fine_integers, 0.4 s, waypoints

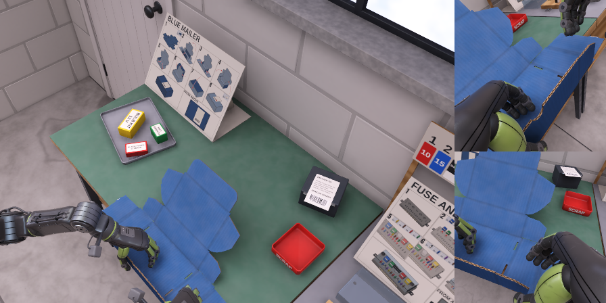R 398 -157 933, -5 47 -88, 100 0 -5, 52, tips 15 13 125, 21 80 125, 4 80 125, -12 81 122, -28 83 109. L 405 14 872, -15 -23 -96, -87 49 2, 49, tips 15 -14 124, 21 -76 125, 4 -79 125, -12 -79 122, -28 -76 109. Base. Camera 236 -541 2012, 43 47 -77, 74 -67 0
39752,-15734,93299,-19389,-19191,-4261,5176,1466,1343,12466,2076,7987,12504,377,8050,12518,-1240,8075,12175,-2755,8261,10894,40466,1396,87244,14601,-24882,1780,4869,1532,-1355,12427,2111,-7588,12523,412,-7862,12471,-1174,-7878,12176,-2761,-7607,10882,0,0,0

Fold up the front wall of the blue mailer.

41686,-15650,93360,-19426,-19045,-4277,5154,1479,1316,12467,2074,7974,12556,380,8051,12520,-1243,8057,12173,-2755,8238,10929,42416,1600,86862,14563,-24683,1519,5150,1542,-1190,12432,2110,-7742,12524,416,-7873,12476,-1229,-7393,12175,-2764,-7617,10878,-6,8,3
